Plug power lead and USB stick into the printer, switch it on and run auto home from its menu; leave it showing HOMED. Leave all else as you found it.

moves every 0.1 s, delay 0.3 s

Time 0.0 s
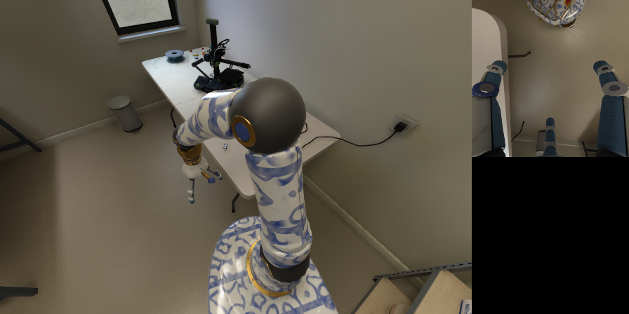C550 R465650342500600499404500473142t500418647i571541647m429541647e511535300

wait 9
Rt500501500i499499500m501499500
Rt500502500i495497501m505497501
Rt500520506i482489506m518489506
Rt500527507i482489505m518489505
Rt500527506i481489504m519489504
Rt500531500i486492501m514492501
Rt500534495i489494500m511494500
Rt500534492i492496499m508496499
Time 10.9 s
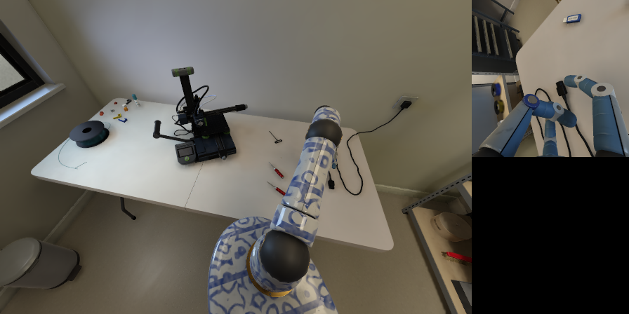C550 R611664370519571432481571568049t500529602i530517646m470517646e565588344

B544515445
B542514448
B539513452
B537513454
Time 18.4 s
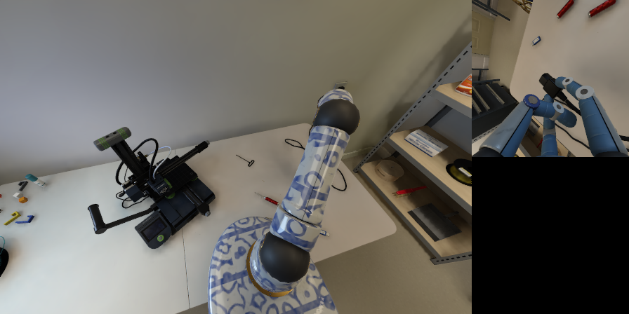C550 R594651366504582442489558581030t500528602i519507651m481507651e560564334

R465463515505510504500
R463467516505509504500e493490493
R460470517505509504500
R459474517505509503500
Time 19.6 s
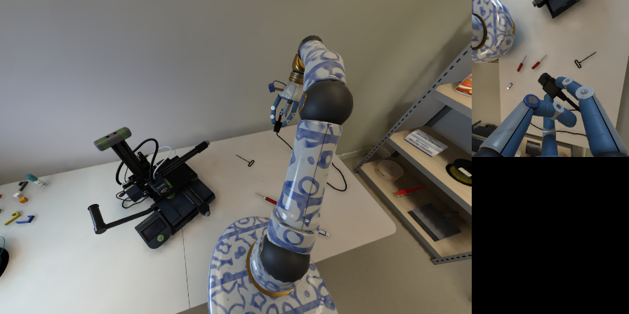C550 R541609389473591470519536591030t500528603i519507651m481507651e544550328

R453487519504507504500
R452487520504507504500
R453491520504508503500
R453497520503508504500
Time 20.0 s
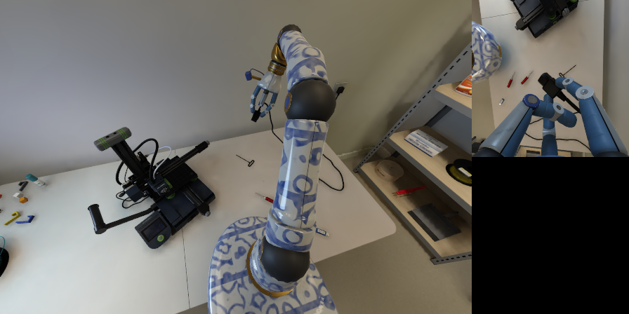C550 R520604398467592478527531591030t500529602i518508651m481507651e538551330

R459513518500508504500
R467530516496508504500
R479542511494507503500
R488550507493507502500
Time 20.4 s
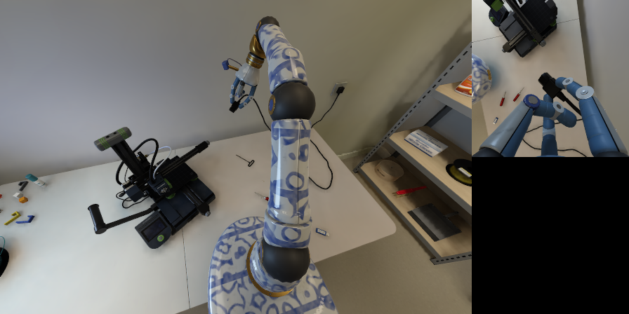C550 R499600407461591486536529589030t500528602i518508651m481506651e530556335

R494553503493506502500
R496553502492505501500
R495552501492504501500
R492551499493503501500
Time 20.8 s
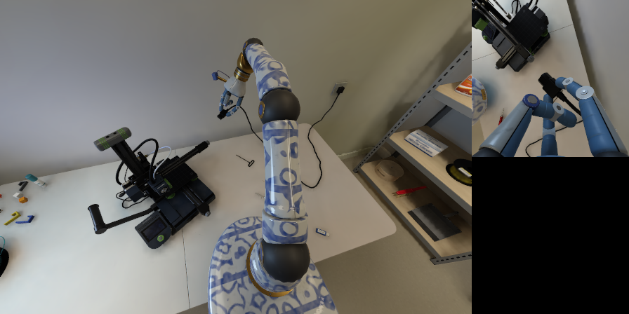C550 R488617412456588483544538581030t500528602i518508651m481506651e527563341

R490550496494503501500
R488549495494503500500
R487547493494502500500
R485546491495501500500
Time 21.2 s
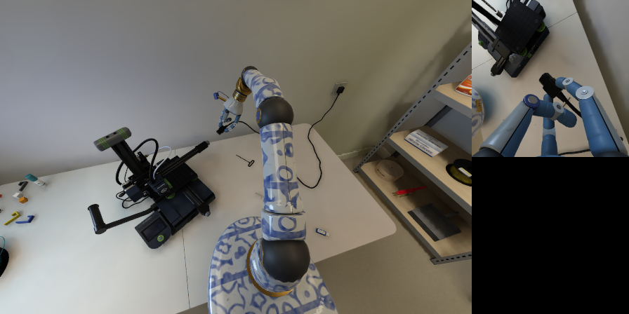C550 R485640411452584475548548573030t500529602i518508651m481507651e527573348

R484544490495501500500
R482542489495501500500
R480537487495500500500
R479531484494500500500
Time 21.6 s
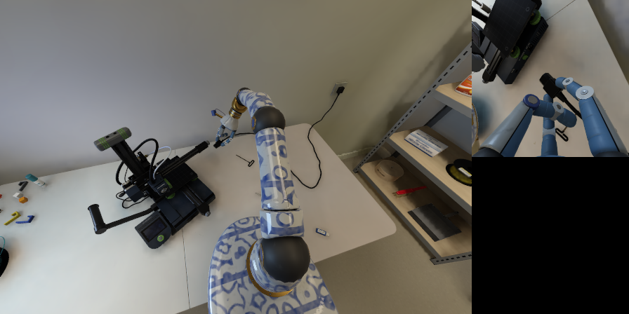C550 R479661408451582469550555567030t500528602i518508651m481507651e524583352

R477523483493501500500
R476518482493501499500
R477513482493500499500
R478511482493500499500
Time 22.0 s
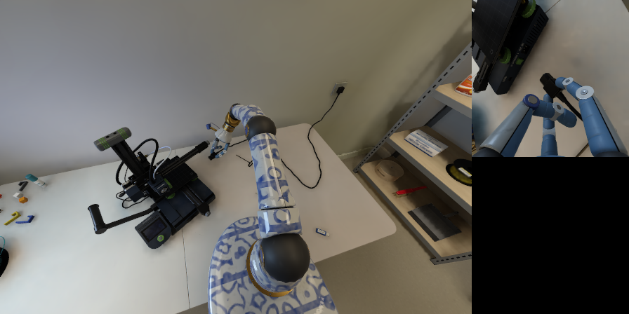C550 R471677402451579462550561561030t500529602i518508651m481507651e520593355

R482508485495500499500
R487505490496501500500
R493502495
hold
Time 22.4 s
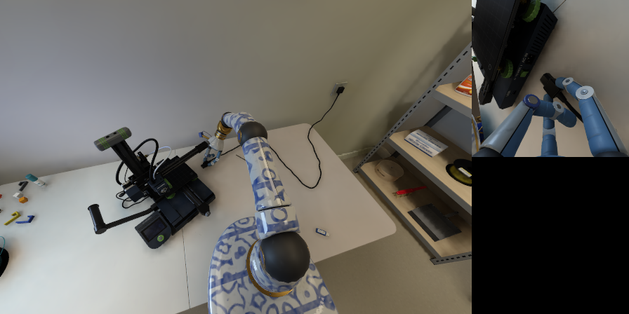C550 R462684395452575455551566555030t500528602i518508651m481507651e514598355

hold
hold
R498499498500499500500
R494499495501498501500
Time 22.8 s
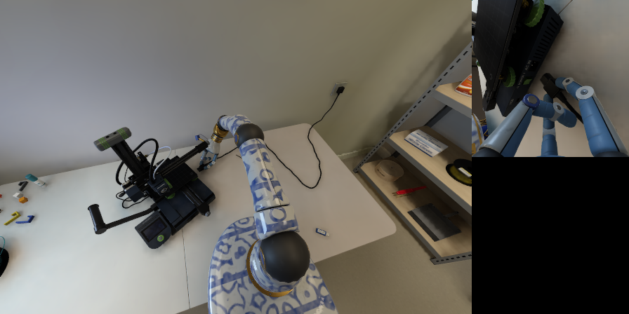C550 R457686391452573452552568551030t500529602i518508651m481507651e512600355

R492500493501497501500
R492500493501497501500
R492499493501497502500
R492499493501498502500
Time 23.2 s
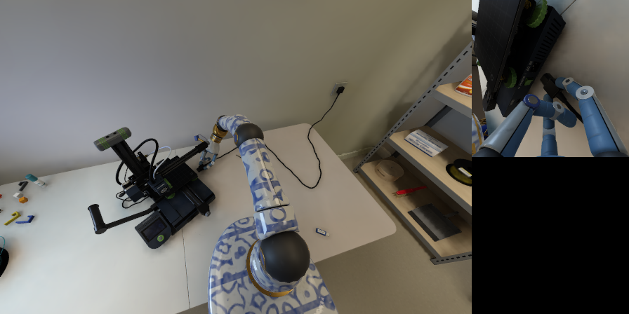C550 R456685390452573451551568552030t500528602i518508651m481507651e512599355

R493500493
R494499494
R495499495
R496500496
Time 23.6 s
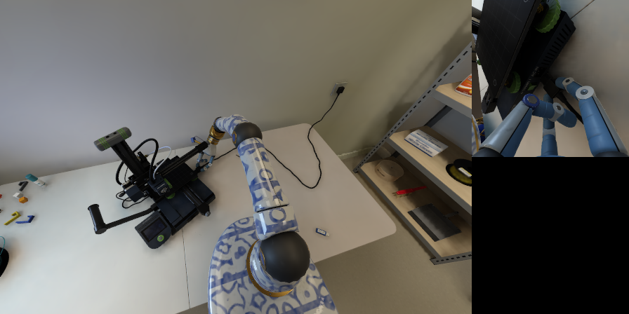C550 R452685387452573450547569555030t500528602i518508651m481507651e510598354

R497500497
R497499498
hold
hold
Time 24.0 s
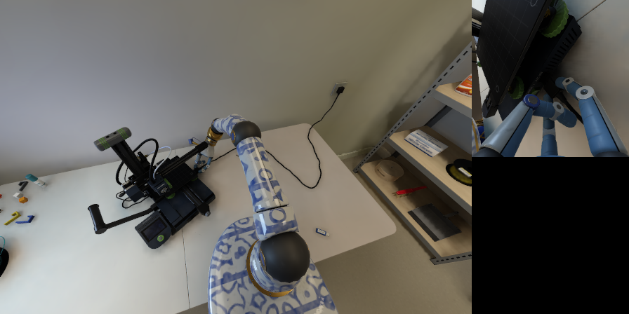C550 R450685385452573451547569555030t500528602i518508651m481507651e509596354

R500500499
hold
hold
R498499498
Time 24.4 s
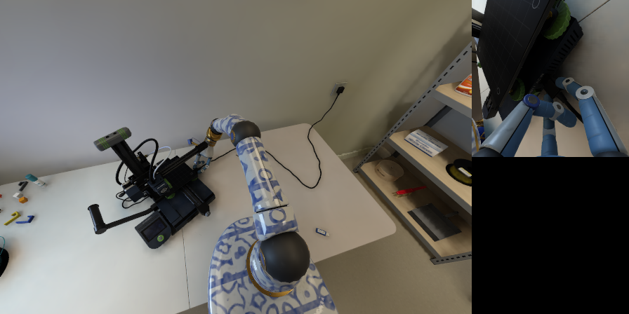C550 R449685385452573451547569555030t500528602i518508651m481507651e509596354

R497499497
R496499496
R495500495
R494500494
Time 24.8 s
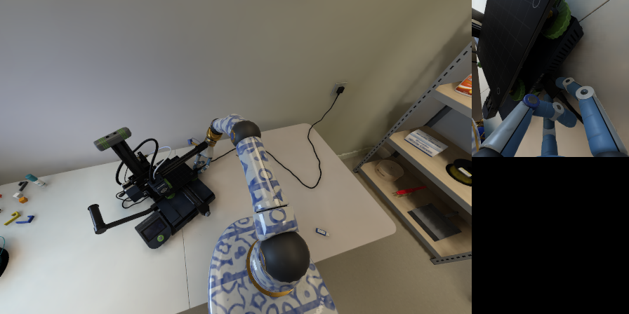C550 R449685384452573451547569555030t500529602i518509651m481507651e509595354

R494500494
R493500493
R492500492
R492500492499499501500
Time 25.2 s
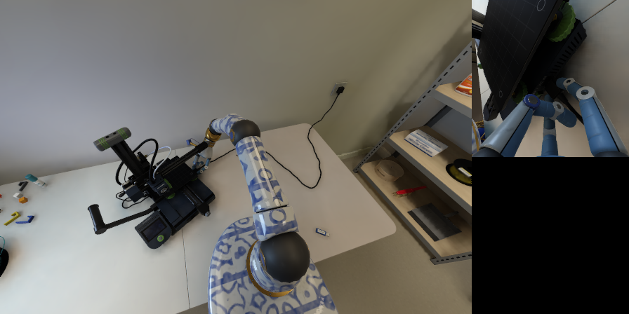C550 R448685383452573451547568555031t500528603i518510651m481509651e508594353

R492500492
hold
hold
hold
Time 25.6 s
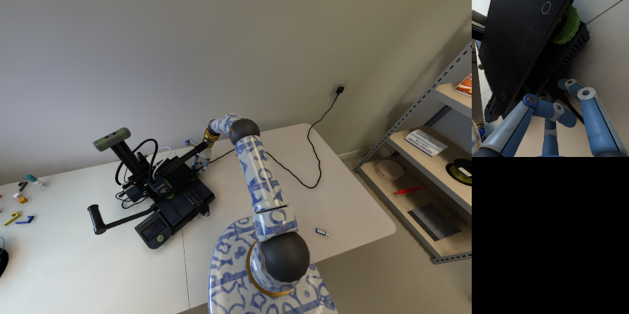C550 R447685382452573451547568556033t500529602i518513651m481511651e508593353

hold
R497501496
R498502498
R500502500
R502502502
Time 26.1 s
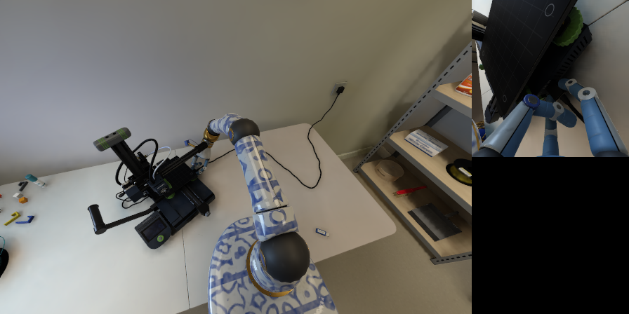C550 R446684381452573451547568556033t500529602i518514651m481512651e507593352

R503502503
R503501503500500500500
R503501502
hold
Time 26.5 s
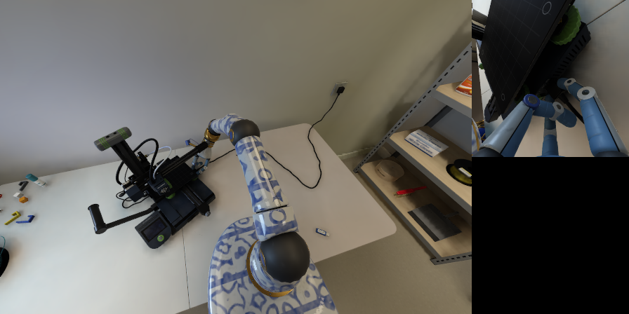C550 R447685382452572450547569556031t500528602i518511651m481509651e508594353

hold
hold
Ri509506500m491506500
Ri507505499m493505499
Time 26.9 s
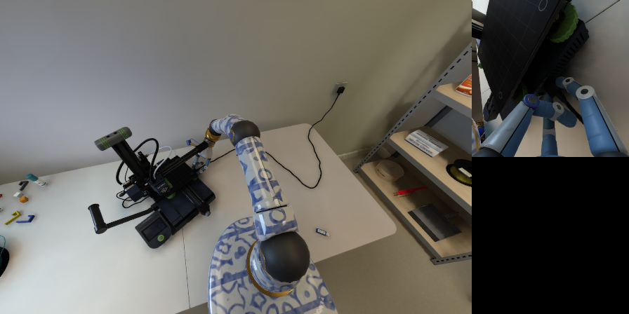C550 R448685383452572450546569556030t500529602i519508651m482506651e509595354

Ri507505499m493505499
Ri507505498m493506498
Ri506505498m493506498
Ri504505498m495506498
Ri502503498
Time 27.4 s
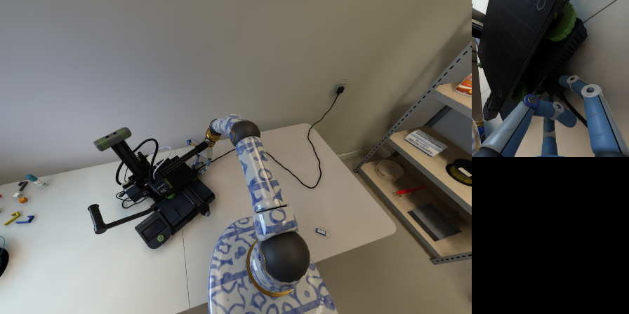C550 R448685383452572450547569556039t500528602i525512650m476510650e508595353

Rm499502499
Ri501501499
hold
hold
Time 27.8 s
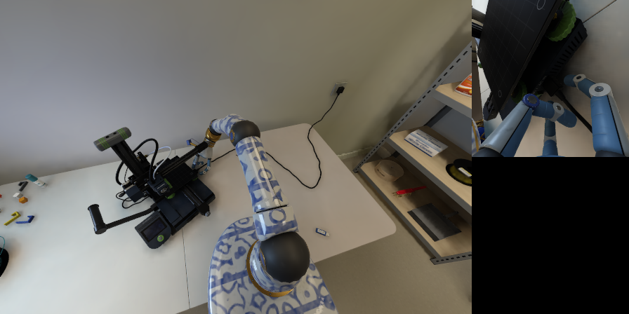C550 R448685383452572450547569556049t500528602i530517648m470517648e509595354

R504497504t500477520i494497488m505497488
R509494509t500449528
R516490516500501500500t500452524i495497489m505497489
R522487521499503500500t500470509m502499495
R530487526497507501500t500488503
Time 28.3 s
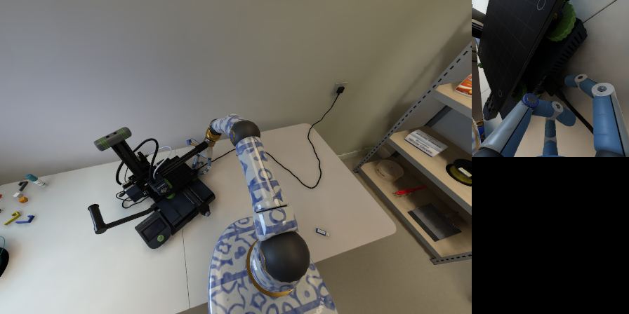C550 R449685384452572450547569556044t500524608i529517644m471516644e509595354

R537488528496512502500t500496501i500500499
R544490519496515500500t500497501
R548493505496515497500
R547496489497512493500
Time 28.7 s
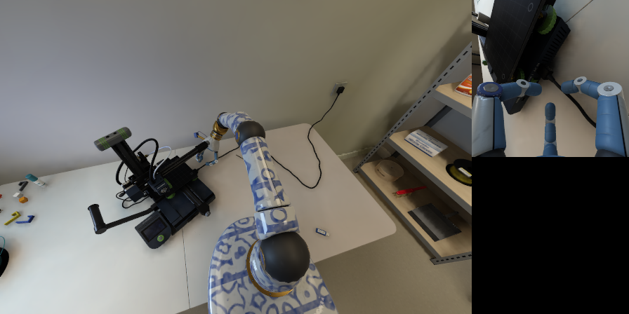C550 R458680393449571452549570552036t500476631i523514633m477513633e514597355

R544499476498509491500
R543500469498508490500
R542500468499507489500
R542501468499507489500
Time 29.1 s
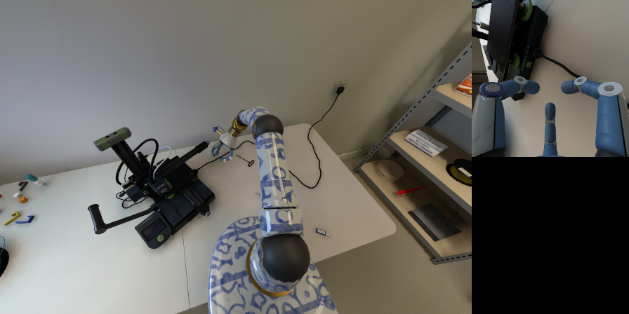C550 R478677396443571459561570536038t500473632i523514633m477513633e527588354

R541500467499507489500
R542501468499507489500e511472480
R542501468500507489500
R541501468500507490500
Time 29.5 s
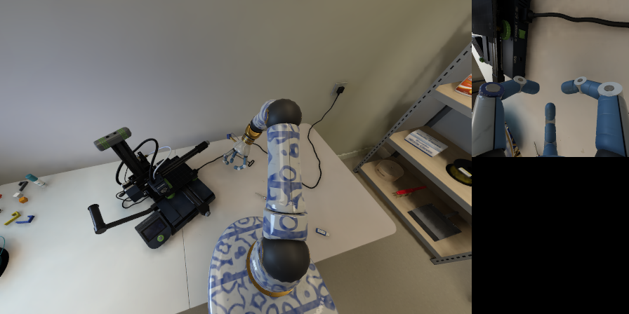C550 R494677384448578465574562528038t500473632i523514633m477513633e533571346

R541501467500508490500
R542501467500508490500
R543501468500508490500
R542501468501508490500
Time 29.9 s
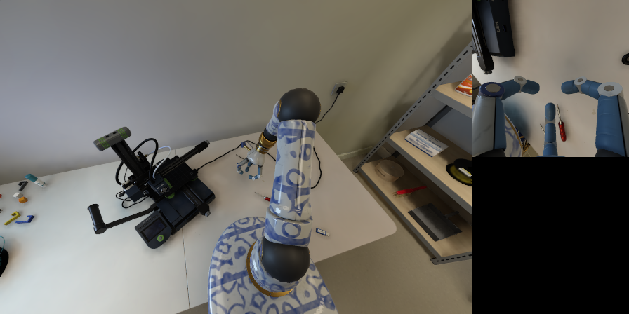C550 R515678369458586471586548517038t500473632i523514633m477513633e538559338

R541501468501509490500
R541501468501509491500
R542501468501509491500
R542501468502509491500
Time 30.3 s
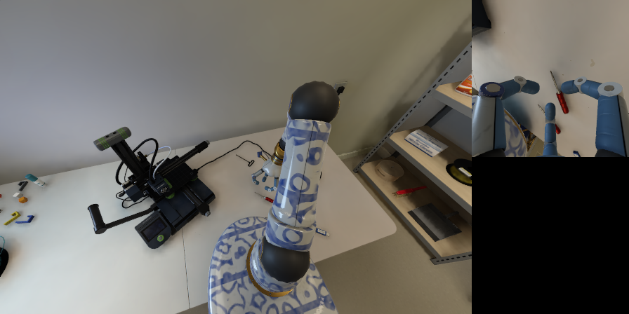C550 R531679356465591476593537507038t500473632i523514633m477513633e541551329

R541501469502509491500
R541502469502509491500
R542502468502509491500
R542501467502509492500
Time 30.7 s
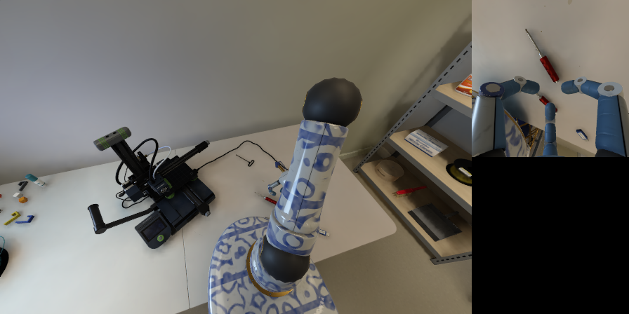C550 R552679340476596484597523492038t500473632i523514633m477513633e546546322

R543501468503509492500
R543502468503509492500
R541502468503510492500
R539501470503509493500
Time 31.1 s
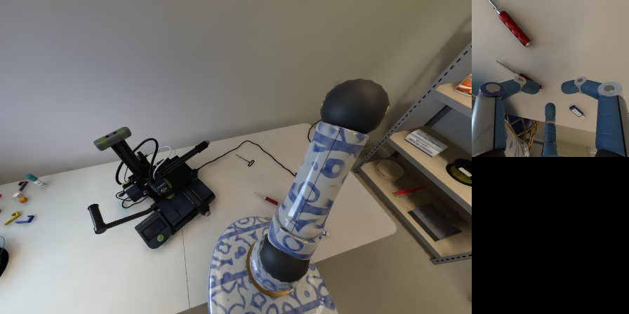C550 R570680326485598490597512478038t500473632i523514633m477513633e552544315

R534501474503508494500
R525501481502506495500
R515500488501503497500
R507500495501502498500
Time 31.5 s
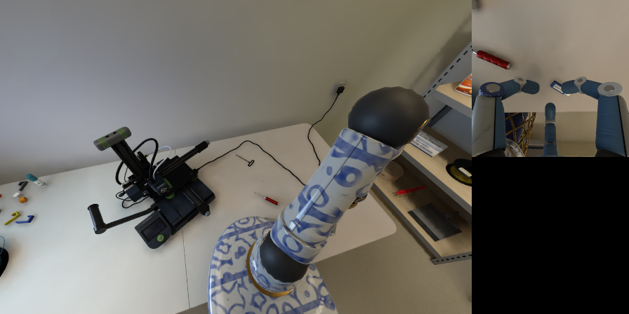C550 R588681313495600497594504465038t500473632i523514633m477513633e561543307

hold
R500500500
hold
Rt500502500i498499500m502499499
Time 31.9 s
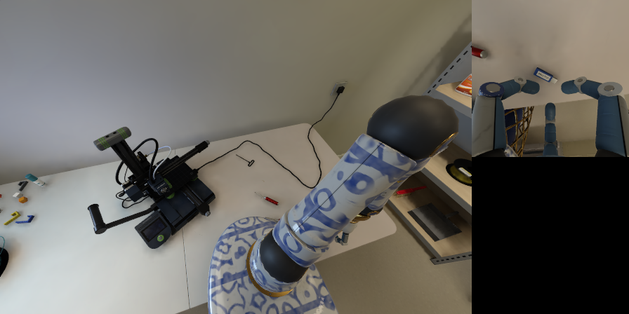C550 R596681307500600500591500459038t500473632i523514633m477513633e565543302

R497504501t500503499i497498498m504498498
R492510502500499500500t500502500i498499500m502499500
R487516503t500502500i497498499m503498499
R484521505500499500500t500500501i500500501m499500501
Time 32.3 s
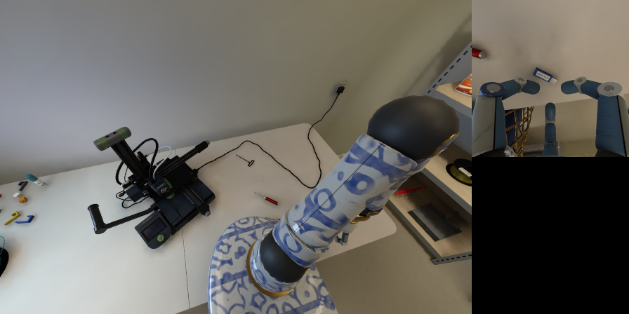C550 R596681307500600500591500459038t500473632i523513633m477513633e565543302

R487521504
R491518503
R495514501
R498511500
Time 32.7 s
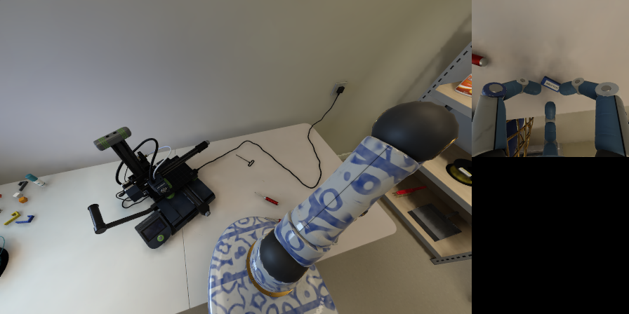C550 R590689309500600500592500460032t500476633i520512632m479512632e570546304

R500509500
R500507501
hold
R500501500
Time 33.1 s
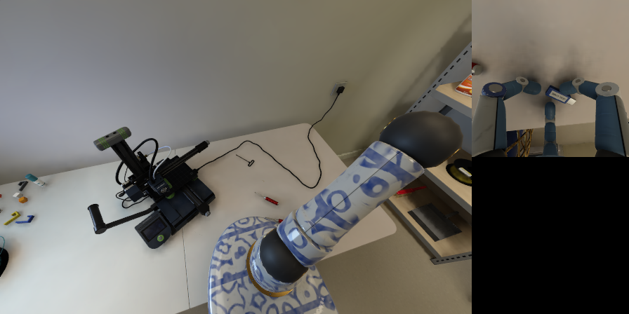C550 R588695309500600500592500460033t500475633i521512633m478512633e577551305

hold
Rm500501500
Rt500502500i498499500m502499500
Rt500505500i496498500m504498500
hold
Rt500504500i496498500m504498500
Rt500503500i496498500m504498500
